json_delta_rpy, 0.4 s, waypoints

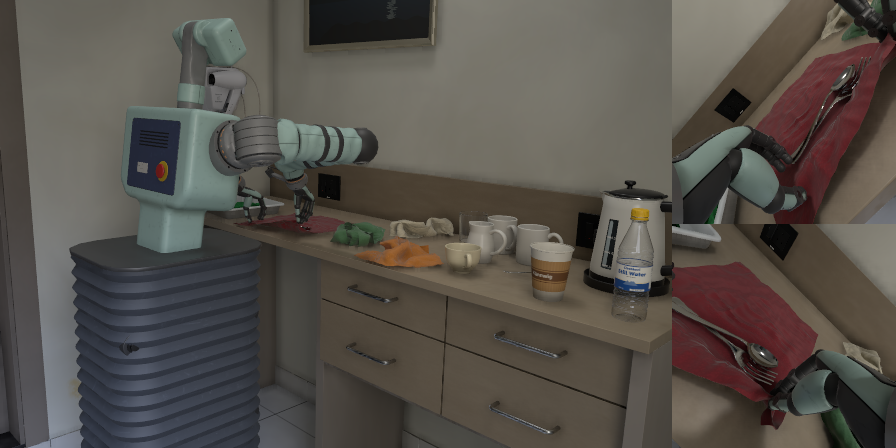R 445 44 888, -17 7 -98, 99 -1 -17, 0, tips 13 35 105, 18 44 106, 4 38 104. L 428 244 866, 11 -1 -99, -99 2 -11, 29, tips 13 -18 104, 18 -60 105, 3 -60 105. Base. Camera -797 -1386 1259, 68 70 -20, 72 -70 2

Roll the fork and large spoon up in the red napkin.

{"right": {"position": {"x": 0.1, "y": -0.1, "z": 0.0}, "thumb": {"thumb_x": 2.0, "thumb_y": 23.3, "thumb_z": -10.1}, "index": {"index_x": -1.4, "index_y": -16.1, "index_z": -7.0}, "middle": {"middle_x": -0.7, "middle_y": -3.5, "middle_z": -2.1}}, "left": {"position": {"x": -0.5, "y": 1.6, "z": -12.8}, "rotation": {"roll": 0.2, "pitch": 0.5, "yaw": 0.0}, "grip": 0.35, "thumb": {"thumb_x": 0.2, "thumb_y": -0.7, "thumb_z": 0.4}, "index": {"index_x": 0.0, "index_y": -0.1, "index_z": 0.3}, "middle": {"middle_x": 0.0, "middle_y": -0.3, "middle_z": 0.1}}, "base": {"forward": -0.1, "left": -0.4, "turn_left": 0.0}}
